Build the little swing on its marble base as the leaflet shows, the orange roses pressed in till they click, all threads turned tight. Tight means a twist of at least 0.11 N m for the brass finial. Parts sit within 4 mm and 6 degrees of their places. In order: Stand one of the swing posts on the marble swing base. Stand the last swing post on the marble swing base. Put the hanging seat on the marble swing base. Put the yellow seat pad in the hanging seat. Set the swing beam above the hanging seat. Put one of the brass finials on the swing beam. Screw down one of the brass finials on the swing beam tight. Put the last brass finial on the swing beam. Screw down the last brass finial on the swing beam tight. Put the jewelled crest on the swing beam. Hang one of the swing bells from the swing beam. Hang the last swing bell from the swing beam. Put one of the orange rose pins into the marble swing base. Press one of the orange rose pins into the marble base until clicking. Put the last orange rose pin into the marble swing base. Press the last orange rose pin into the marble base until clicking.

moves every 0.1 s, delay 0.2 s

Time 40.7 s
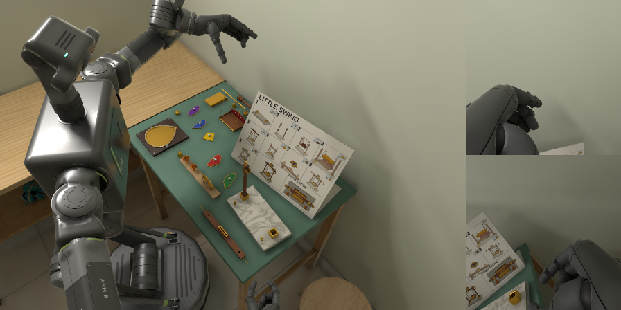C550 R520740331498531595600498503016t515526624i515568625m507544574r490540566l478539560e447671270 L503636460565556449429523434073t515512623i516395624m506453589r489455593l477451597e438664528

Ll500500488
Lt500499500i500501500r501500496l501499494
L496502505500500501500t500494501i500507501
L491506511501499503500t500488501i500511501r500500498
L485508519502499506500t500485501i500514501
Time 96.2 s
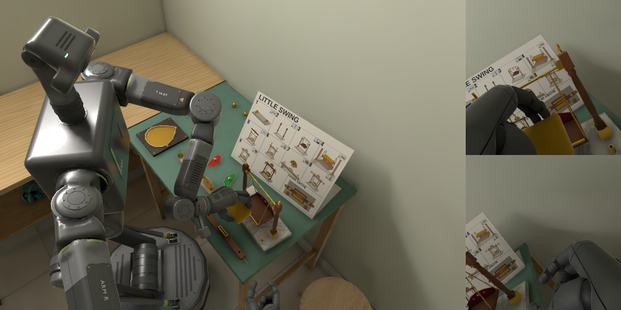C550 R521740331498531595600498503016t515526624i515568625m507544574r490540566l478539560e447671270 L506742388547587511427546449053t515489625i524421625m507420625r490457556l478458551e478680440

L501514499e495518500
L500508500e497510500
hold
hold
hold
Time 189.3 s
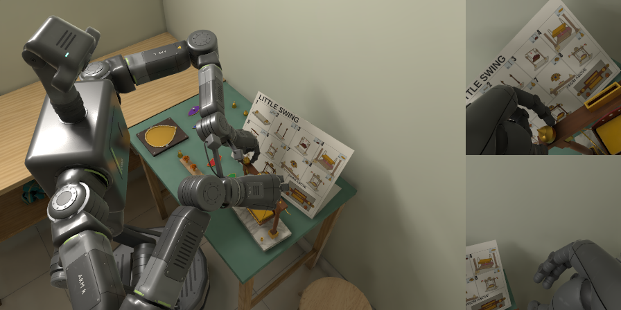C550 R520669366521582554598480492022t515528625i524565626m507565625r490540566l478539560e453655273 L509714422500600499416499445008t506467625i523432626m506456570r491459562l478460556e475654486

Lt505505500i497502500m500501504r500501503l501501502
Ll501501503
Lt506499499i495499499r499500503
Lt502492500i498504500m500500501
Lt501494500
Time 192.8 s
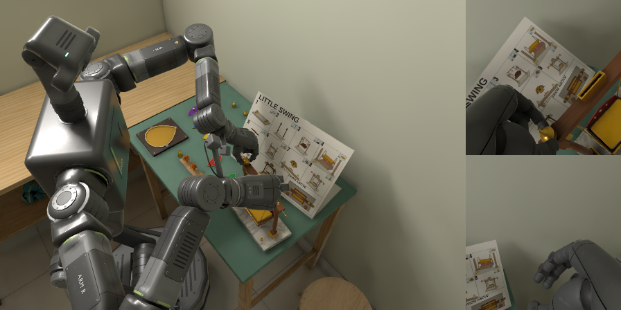C550 R520669366521582554598480492022t515528625i524565626m507565625r490540566l478539560e453655273 L509714422500600499403500477004t519465624i516436625m507455563r490457556l478458551e471653494

hold
Lt498467484i506534484
hold
Lt498483494i503518494
Lt501500500i501500500
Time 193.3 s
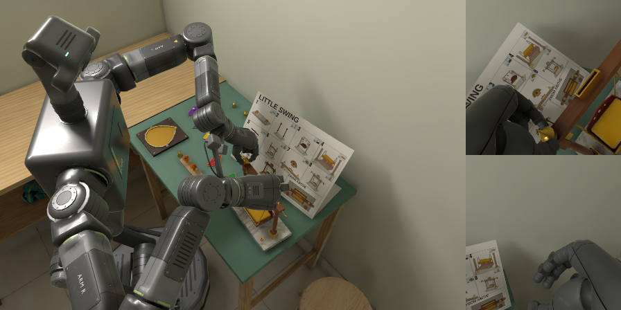C550 R520669366521582554598480492022t515528625i524565626m507565625r490540566l478539560e453655273 L509714422500600500402500481004t519465624i515436625m507455563r490457556l478458551e471653495

Lt500501500i500499500
Lt500501500i501498500
Lt499501500i500498500
Lt500502500i501498500
Lt498509500i500494500m500501504r500500503l501502502
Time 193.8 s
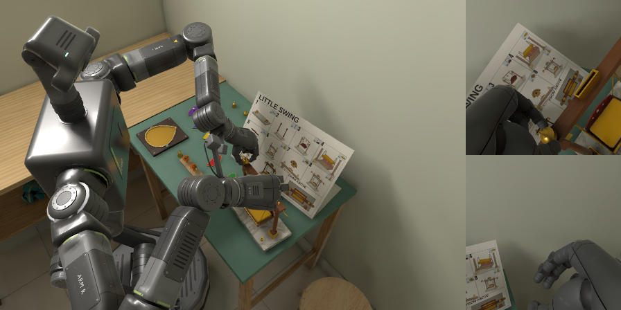C550 R520669366521582554598480492022t515528625i524565626m507565625r490540566l478539560e453655273 L509714421500600499402500481008t520467625i516433625m507455563r490457556l478458551e471653495

Lt497509500m500502507r500501504l500501503
Lt496507500i499498500m500501509r500502507l501502506
Li499502500
Lm499499504r499500503l500500503
Lr500500502l500500502
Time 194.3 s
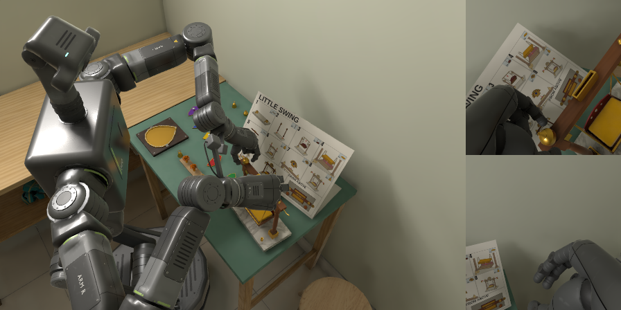C550 R520669366521582554598480492022t515528625i524565626m507565625r490540566l478539560e453655273 L509714421500600499402500481019t516476625i515428625m507457572r490459563l479461557e471653495

Lm500500502r500500502l500500502
hold
Lm500500501
R499494501 L499495501t499502500i500498500r500501501
R499486501 L499486502
R498476501 L499477505
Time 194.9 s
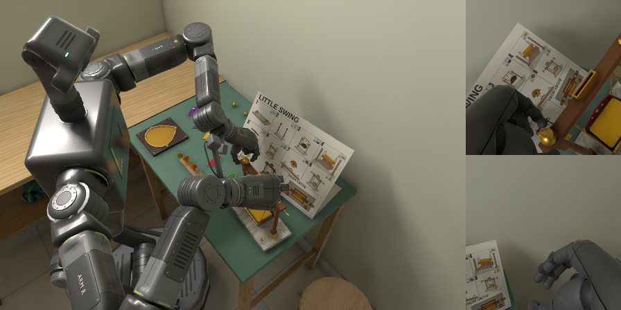C550 R520668366521582554598480492022t515528625i524565626m507565625r490540566l478539560e453655273 L509713421500600499402500481019t515477625i515429626m506457574r490459565l478461559e471653495

R498467502 L498471510500499500500
R498459502 L497474522500498500500
R499451502 L497484539500497500500
R499448502e510478511 L496494552500496500500
R499448502e509476512 L496500557500495500500
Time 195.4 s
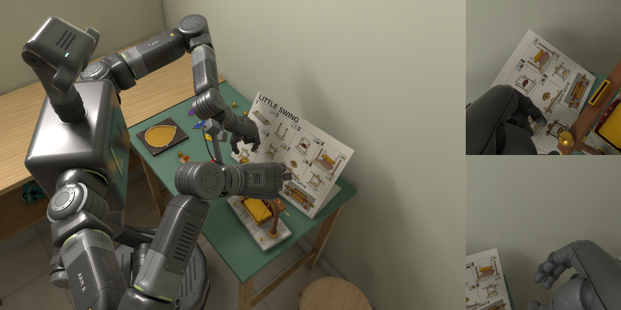C550 R520650366521582554598481492022t515528625i524565626m507565625r490540566l478539560e457649277 L509702430500600499402500479021t515478625i515428626m506457574r490460566l478461559e464648503

R498453502 L496501557500495500500
R498458501 L496500556500495500500
R499465500 L496499555500495500500
R499470500 L496498555500494500500
R499477500 L496498555500494500500
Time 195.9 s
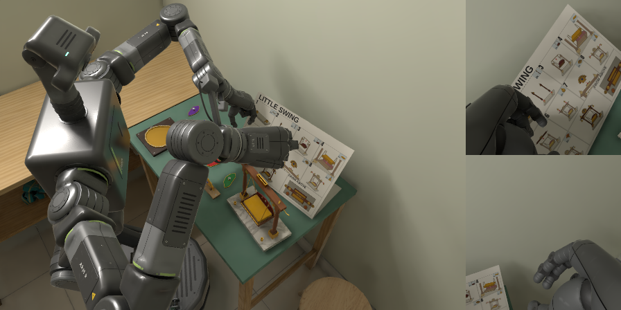C550 R520628367521582554598481492022t515528625i524565626m507565625r490540566l478539560e462638283 L507702458500600499404500471021t515478625i515428626m506457574r490460566l478461559e444651524

R499482500 L497497557501494500500
R499488500 L498497556501494500500
R499494500 L499496555500494500500
L499497556500493500500e466503511
L500498556501493500500
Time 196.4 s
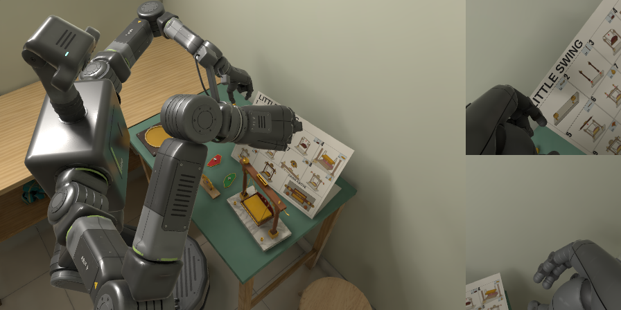C550 R520618367521582554598480492022t515528625i524565626m507565625r490540566l478539560e463634286 L505701488500600499408500460021t515478625i515428626m506457574r490460566l478461559e423656534

L502500555501492500500
L504504555500491500500
L506511553500490500500
L508520549501489500500
L509530542501489500500
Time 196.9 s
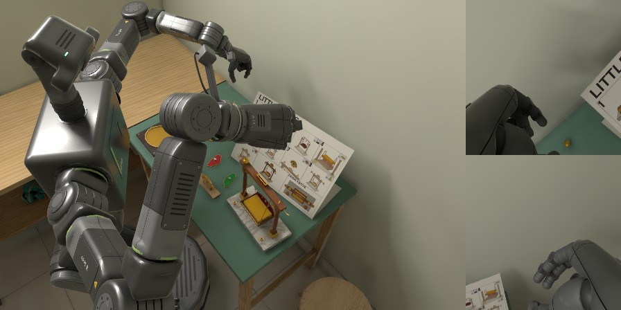C550 R520618367521582554598480492022t515528625i524565626m507565625r490540566l478539560e463634286 L506702518500600499415499447021t515478625i515428626m506457574r490460566l478461559e412658537

L510540532501490500500
L509547522501491500500
L507552514501493499500
L505552508500495499500e514508497
L504549504500497499500
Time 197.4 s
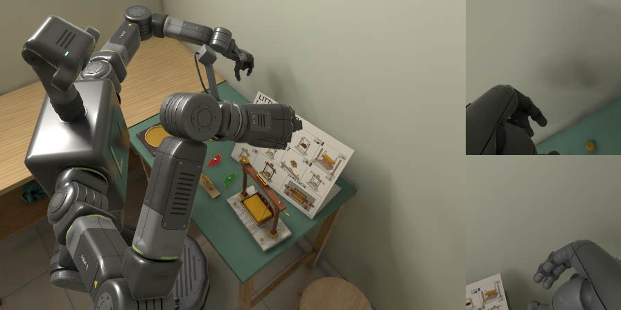C550 R520619367521582554598480492022t515528625i524565626m507565625r490540566l478539560e463634286 L510722536499600500426499433021t515478625i515428626m506457574r490460566l478461559e416663536

L503543503
L501539502501499500500
L500534501500498500500
L500527501
L500521500
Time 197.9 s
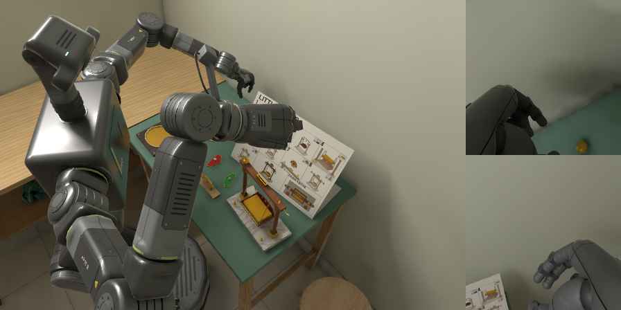C550 R520619367521582554598480492022t515528625i524565626m507565625r490540566l478539560e463634286 L512747539500600500429500430021t515478625i515428626m506457574r490460566l478461559e423668534

L500516500
L500509500
L500503500
hold
hold
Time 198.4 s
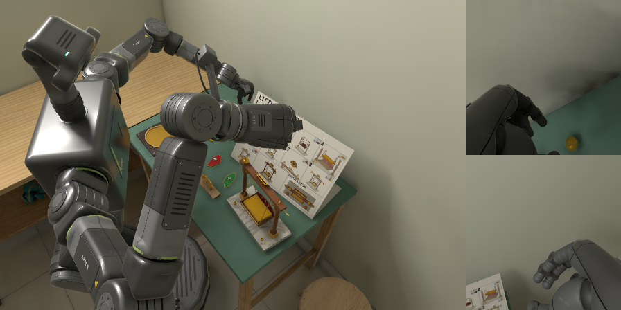C550 R520619367521582554598480492022t515528625i524565626m507565625r490540566l478539560e463634286 L513756539500600499430499429021t515478625i515428626m506457574r490460566l478461559e425671533

hold
hold
R499499499
R498499499 L500498499
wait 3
R499499499 L500506498501499500500
L500515497
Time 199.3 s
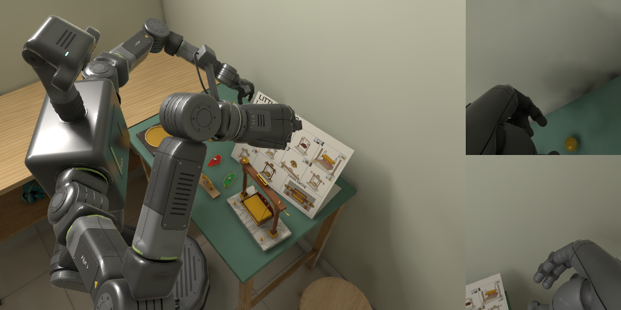C550 R520618367521582554598480492022t515528625i524565626m507565625r490540566l478539560e463634286 L513756539500600499430499429021t515478625i515428626m506457574r490460566l478461559e426671533

L500523497
L501524498
R499499499 L501523498
L500519499
L499514499
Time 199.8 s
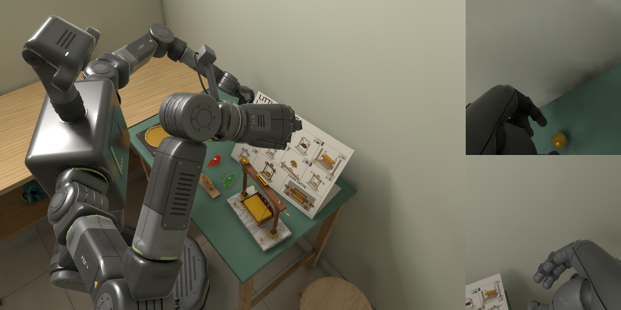C550 R520618367521582554598480492022t515528625i524565626m507565625r490540566l478539560e463634286 L513768538500600500430500428021t515478625i515428626m506457574r490460566l478461559e430676531

L499509499
hold
hold
L500499500
Lt500494500i500506500
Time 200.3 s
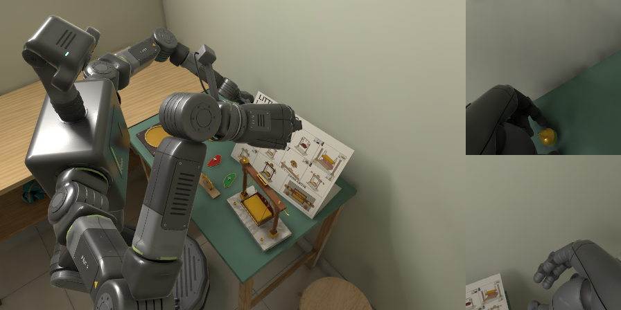C550 R520618367521582554598480492022t515528625i524565626m507565625r490540566l478539560e463634285 L513772538500600500430500428021t515478625i515428626m506457574r490460566l478461559e431679530

hold
Lt500494500i500506500
Lt500495500i500506500
Lt500495500i500506500
Lt500495500i500506500
Lt500499499i500502499
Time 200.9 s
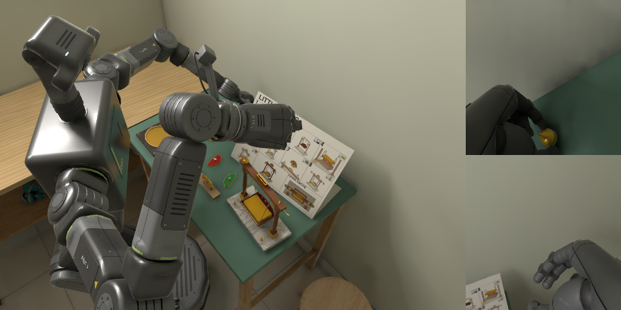C550 R520618367521582554598480492022t515528625i524565626m507565625r490540566l478539560e463634285 L513772538500600500430500428009t515470625i515436626m506457574r490460566l478461559e432679529

Lt500493498i501508498m500500499r500500499
Lt501486495i502514495m500500497r500500497l500500498
Lt502482494i503517494l501500497
Lm500500497r500500497
Lt502483495i503517494m500500497r500500497l501499498
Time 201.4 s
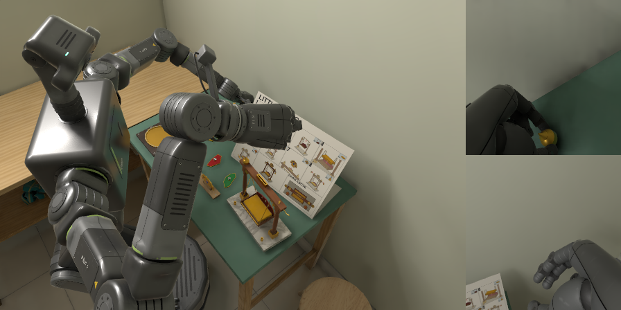C550 R520618367521582554598480492022t515528625i524565626m507565625r490540566l478539560e463634285 L513772538500600500430500428006t515469624i515438625m506456572r490460564l478460558e432679529

Lm500500497r500500497l501500498
Lm500500497r500500497l500500498
hold
L499496499m500500497r500499497l500500498
L500492500
L501487501m500500497l500499498
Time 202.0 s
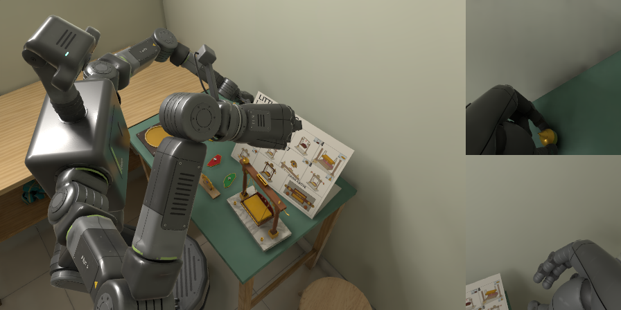C550 R520618367521582554598480492022t515528625i524565626m507565625r490540566l478539560e463634285 L513772538500600500430500428006t515469624i516439625m506456567r490460559l479460554e431679530

L502483502
L504481503m500499497r499499499e500489502
L504482504
L504484503l500499499
L503488503r500499499
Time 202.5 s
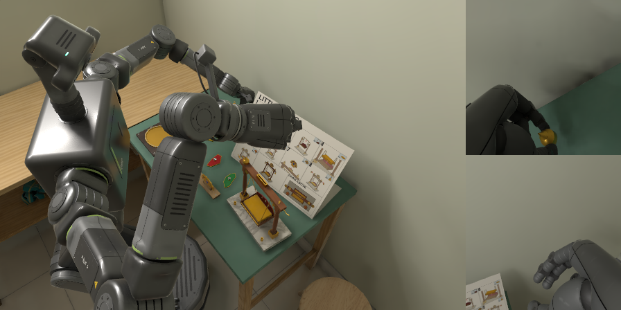C550 R520618367521582554598480492022t515528625i524565626m507565625r490540566l478539560e463634285 L515765539500600500430500428007t515469624i516439625m506456564r490459557l478459552e431674531

L502492502
hold
hold
L500498499
hold
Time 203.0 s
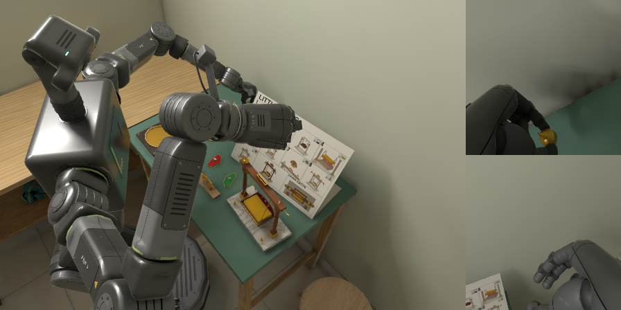C550 R520618367521582554598480492022t515528625i524565626m507565625r490540566l478539560e463634285 L516761541500600500430500428007t515469624i516439625m506455563r490458556l478458551e430673531

L498494500
L494487502
L492477502
L491469498500501500500
L493461493
L494453488
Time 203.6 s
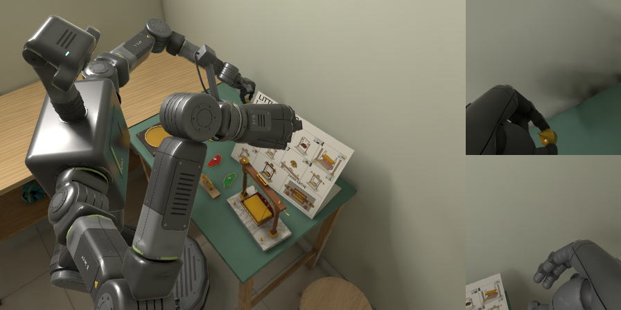C550 R520618367521582554598480492022t515528625i524565626m507565625r490540566l478539560e463634285 L513751541500600500430500429007t515469624i516439625m506455563r490458556l478458551e425670533

L495448485
L494447483500501500500
L493448479
L491450473500501500500
L490456466
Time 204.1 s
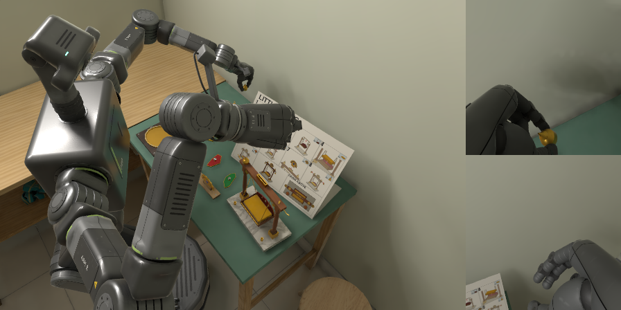C550 R520618367521582554598480492022t515528625i524565626m507565625r490540566l478539560e463634285 L511726533501600500429501429007t515469624i516439625m506455563r490458556l478458551e417663536

Re500500500 L489460460500502500500e501488499
L489465456e505486498
L488469453500502501500e510488497
L489473451t503483494r500499499
L490475449500502500500
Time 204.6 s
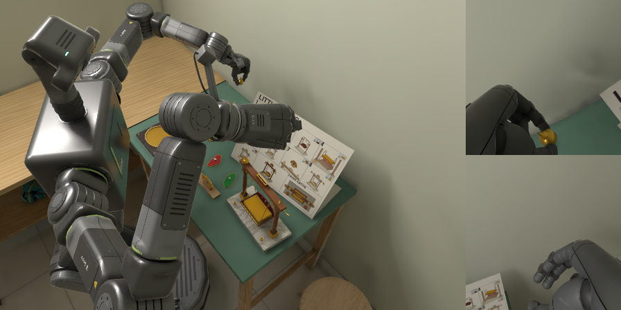C550 R520618367521582554598480492022t515528625i524565626m507565625r490540566l478539560e463634286 L505706512501600501427501432007t515469624i516439625m506455563r490458556l478458551e418657536

L491479447
L493483446499502500500
L495487444
L497490444500502501500
L499493444500503500500e542485473
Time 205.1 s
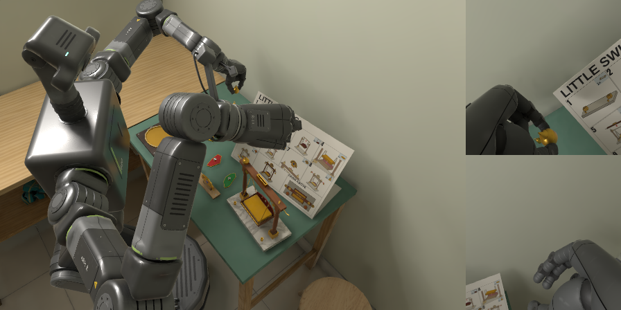C550 R520618367521582554598480492022t515528625i524565626m507565625r490540566l478539560e463634286 L501696484502600501425502434007t516469624i516438625m506455563r490457556l478458551e433651530

L502495444500503500500e543486468
L504498444500502500500e544489463
L507500444500502500500e541484458
L510501445499502500500e536480454
L512502446500502500500e533486453
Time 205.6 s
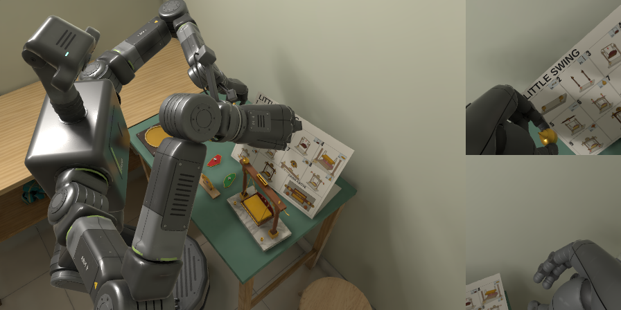C550 R520619366521582554598480492022t515528625i524565626m507565625r490540566l478539560e463634285 L503695454502600501422502437007t516469624i516438625m506455563r490457556l478458551e456643512

L514504447500502500500e531493451
L516504448500502499500e525489450
L519504448499502499500e521490448
L520505450499502499500
L521505451499502499500
